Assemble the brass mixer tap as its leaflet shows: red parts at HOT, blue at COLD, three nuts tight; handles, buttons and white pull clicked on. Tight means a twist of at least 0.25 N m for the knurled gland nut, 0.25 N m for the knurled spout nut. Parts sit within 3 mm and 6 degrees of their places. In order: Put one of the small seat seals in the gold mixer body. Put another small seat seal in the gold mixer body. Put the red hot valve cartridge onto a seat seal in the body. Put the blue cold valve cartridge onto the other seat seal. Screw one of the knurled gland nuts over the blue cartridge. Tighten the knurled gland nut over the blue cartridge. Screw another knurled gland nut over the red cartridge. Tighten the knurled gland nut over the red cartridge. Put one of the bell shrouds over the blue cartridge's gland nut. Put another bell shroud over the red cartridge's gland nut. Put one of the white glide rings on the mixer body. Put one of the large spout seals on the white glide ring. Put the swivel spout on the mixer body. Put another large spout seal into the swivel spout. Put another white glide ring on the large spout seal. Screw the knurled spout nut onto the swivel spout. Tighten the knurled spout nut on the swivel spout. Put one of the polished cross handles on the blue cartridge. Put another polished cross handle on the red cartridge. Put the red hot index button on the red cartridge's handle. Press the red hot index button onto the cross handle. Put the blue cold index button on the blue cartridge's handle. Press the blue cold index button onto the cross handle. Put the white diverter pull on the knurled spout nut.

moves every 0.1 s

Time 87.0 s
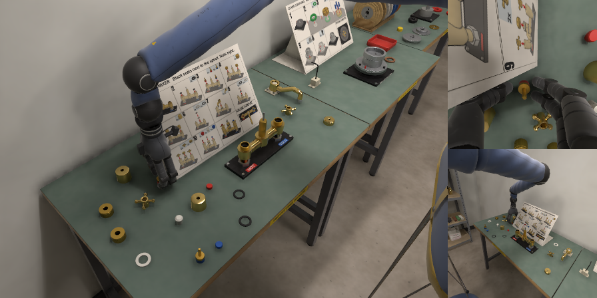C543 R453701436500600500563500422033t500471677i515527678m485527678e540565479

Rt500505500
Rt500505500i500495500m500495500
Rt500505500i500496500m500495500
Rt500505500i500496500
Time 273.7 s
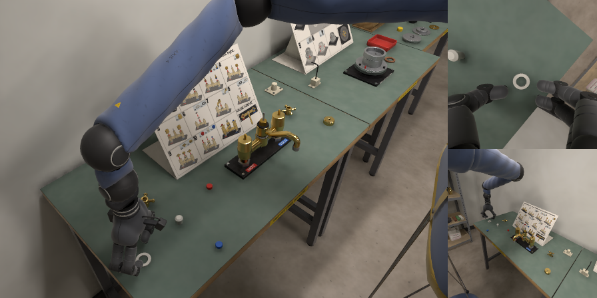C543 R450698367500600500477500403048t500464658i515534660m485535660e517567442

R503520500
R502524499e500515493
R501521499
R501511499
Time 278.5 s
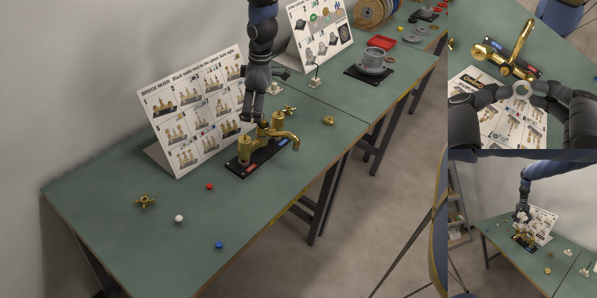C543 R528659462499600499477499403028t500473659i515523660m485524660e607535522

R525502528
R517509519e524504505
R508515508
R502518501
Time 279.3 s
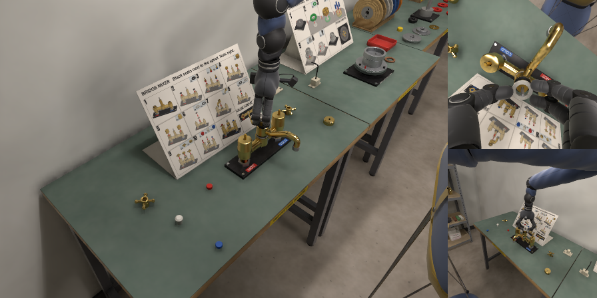C543 R534670470500600500477500403028t500473659i515523660m485524660e616541525

hold
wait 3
R500498498
hold
hold
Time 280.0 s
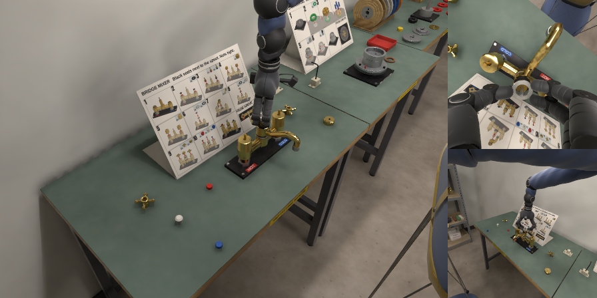C543 R534670469500600500477500403028t500473659i515523660m485524660e616541525

hold
R501500498
R501501499
R501503499
R501504499
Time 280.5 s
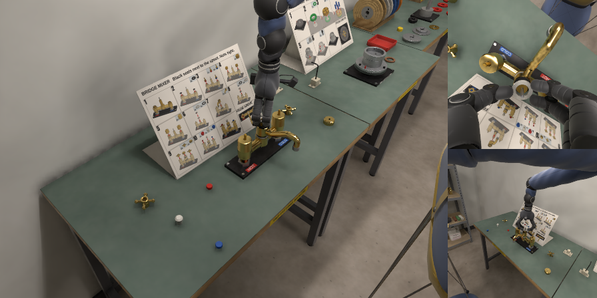C543 R534671469500600500477500403028t500473659i515523660m485524660e616541525

R500504499
R500504499
R500505499
R501505499
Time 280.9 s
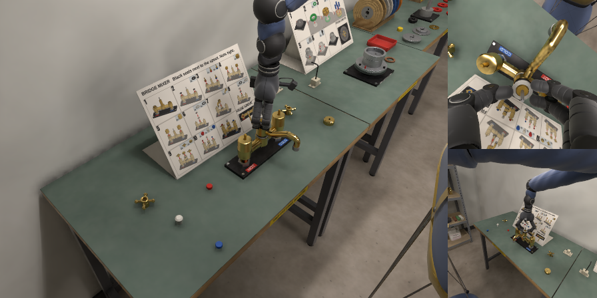C543 R534674470500600500477500403028t500473659i515523660m485524660e616543524

R501505498
R501503498
hold
R500500499
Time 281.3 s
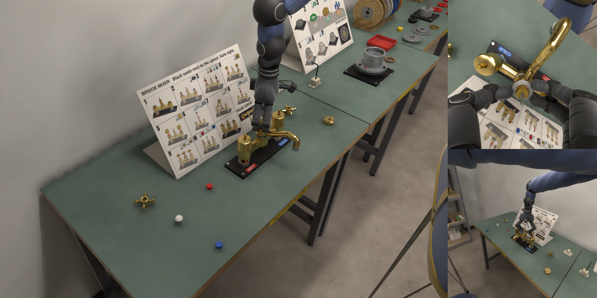C543 R534675470500600500477500403028t500473658i515523660m485524660e616544524

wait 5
R501499498
hold
hold
Rt500501500i500499500m500499500
Rt500499500i500501500m500501500
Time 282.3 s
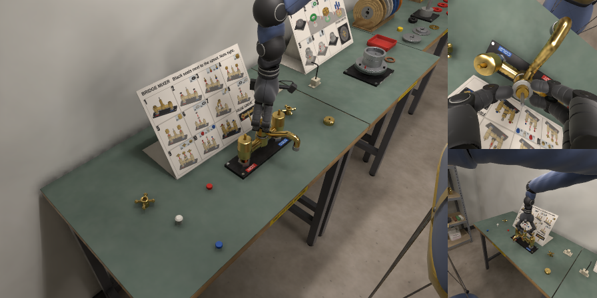C543 R534676470500600500477500403028t500473658i515523660m485524660e616544524

Rt500497500i500503500m500503500
Rt500496500i500504500m500504500
Ri500504500m500504500
Rt500499500i500504500m500503500
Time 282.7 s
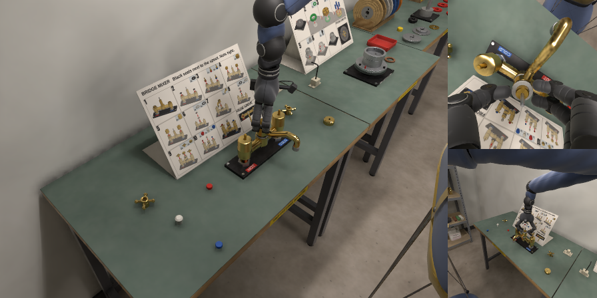C543 R534676470500600500477500403036t500469658i515527660m485528660e616544524

Ri500502500
hold
hold
R500495499e501495500
R500485499
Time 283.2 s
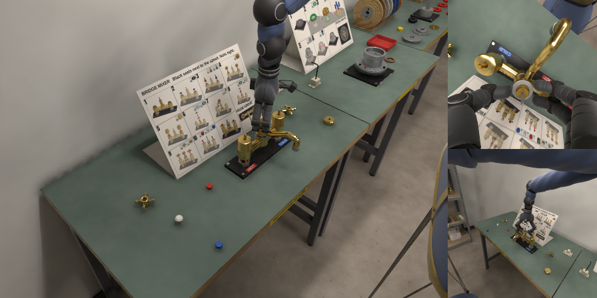C543 R534674470500600500477500403037t500469658i515529661m485529660e615543524

R500474498
R502468498
R506468499501497500500
R516474500500492500500
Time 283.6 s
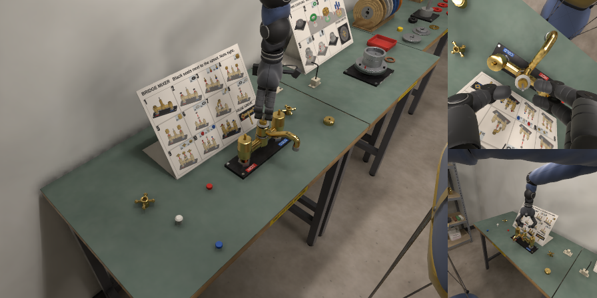C543 R536662470499600500480500402037t500469658i515529661m485529660e619537525

R524483501500488499500
R525494502500490499500e524497503
R519500501500494500500
R510501500500497500500
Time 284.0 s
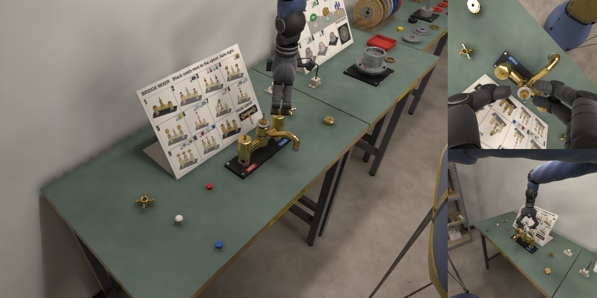C543 R545660471499600500492500400037t500469658i515529661m485529660e629536526

hold
hold
hold
hold
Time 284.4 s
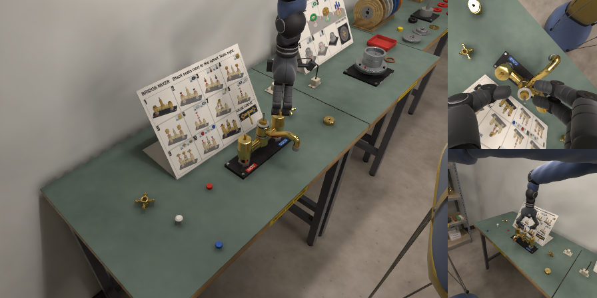C543 R545660471500600500493500400037t500469658i515529661m485529660e630536526

hold
hold
R501498499
hold
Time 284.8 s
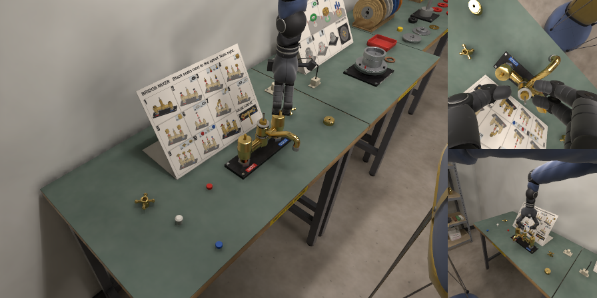C543 R546660471500600500493500400037t500469658i515529661m485529660e630536526

R501499498
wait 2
Rt500497505i500504504m500504504
Rt500481515i500520514m500519514
Rt500462520i500542519m500542519
Rt500447513i500553513m500553513
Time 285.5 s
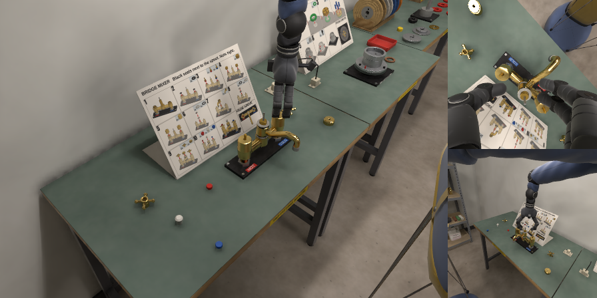C543 R546660471500600500493500400075t500451673i515548675m485548675e630536526

Rt500462505i500537505m500537505
Rt500478498i500517499
Rt500491497i500508498m500508498
Rt500495498
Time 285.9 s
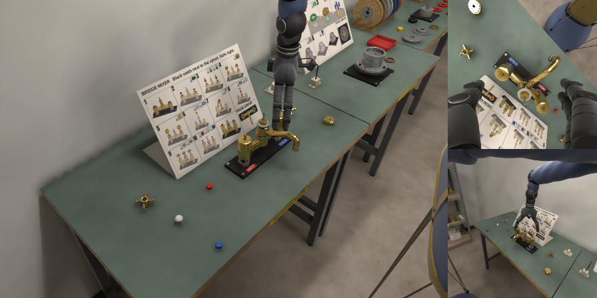C543 R546660471500600500493500400152t500411677i515586679m485586679e630536526

Rt500497499
Rt500501500i500499500m500499500
R505498502500499500500t500513500i500490500m500490500
R512498507500497500500i500488500m500488500
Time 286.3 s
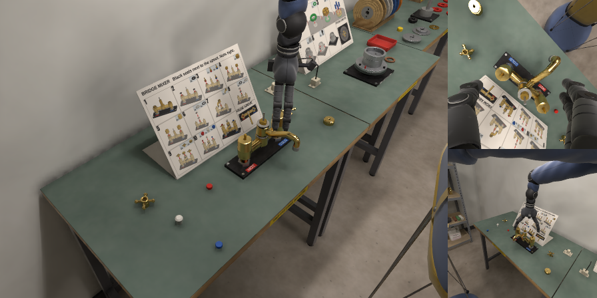C543 R546660472500600500494500400151t500412677i515586679m485586679e631536526

R521499513501492500500t500511500i500489500m500489500
R528501518501485500500t500507499i500490499m500490499
R532504520500479500500t500506500i500489500m500489500e543505500
R534507522500474500500t500505500i500489500m500489500e547505499
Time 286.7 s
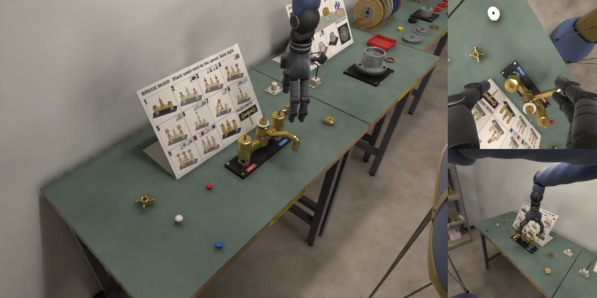C543 R556661479500600500510500401126t500425677i515573678m485573678e647537527

R533509522501471500500t500506500i500488500m500488500e547507498
R533511521501469500500t500507500i500489500m500488500e544510496
R532512521501468500500t500508500i500489500m500489500e541510494
R532513521501467500500t500508500i500488500m500488500e541509494
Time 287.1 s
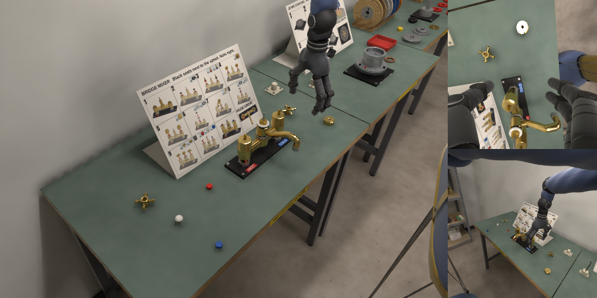C543 R572666490500600500558500419101t500433677i515558678m485557678e666540526

R530514520501467500500t500509500i500488500m500488500
R531515520501468500500t500509500i500488500m500488500
R531518519500468500500t500509500i500488500m500488500
R530517520501469500500t500509500i500490500m500490500
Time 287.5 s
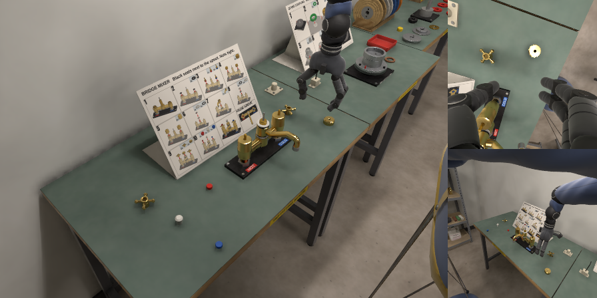C543 R585674499500600499590500457077t500444677i515544678m485543678e682545522

R529520520501471500500t500509500i500495500m500495500
R529522518501474500500t500512500i500496500m500496500
R525524516501479500500t500512500m500498500
R521525513501484500500t500503499i500495499m500496499
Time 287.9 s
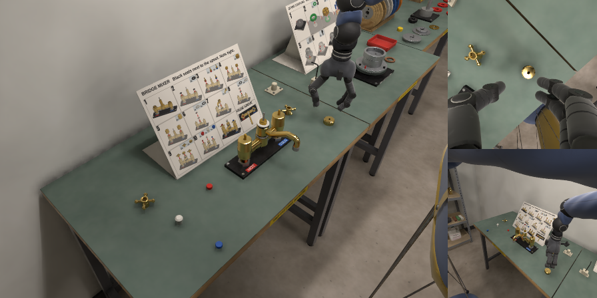C543 R597684508500600500600500495058t500457677i515537678m485537678e692547519

R514523509501491501500t500501500i500499500m500499500
R507517504500497501500t500504499i500498499m500498499
R503509500t500512498i500493499m500493499e500504500
Rt500504500i500501500m500501500e501504499
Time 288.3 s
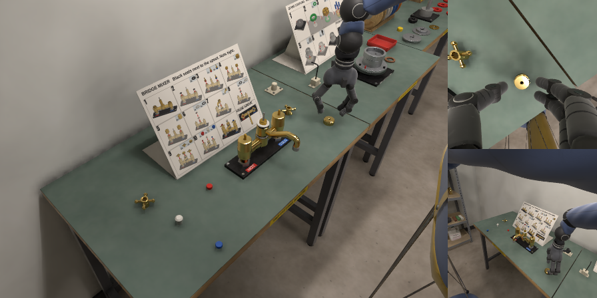C543 R601693511500600499600500503049t500462676i515534677m485534677e693549519

hold
hold
hold
R500499499
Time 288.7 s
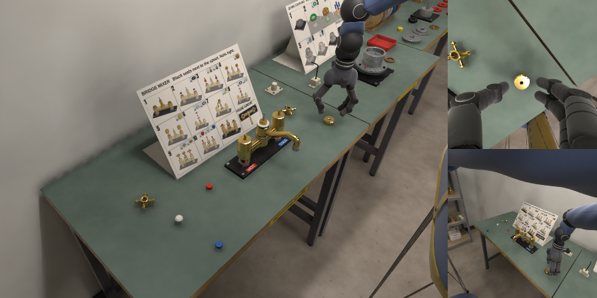C543 R601693511500600500600500503051t500463676i515536678m485536678e694549518

hold
R499499499
R499499498
hold
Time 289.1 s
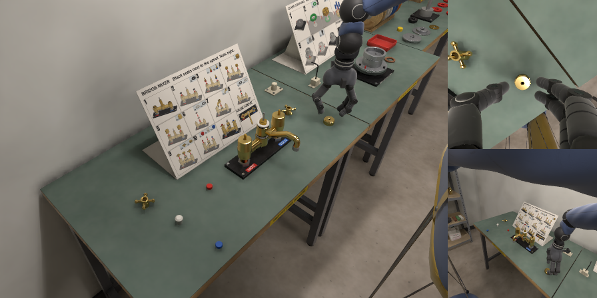C543 R600693511500600500600500503051t500463676i515536678m485536678e693549518

hold
R500509497
R499519495
R498522497
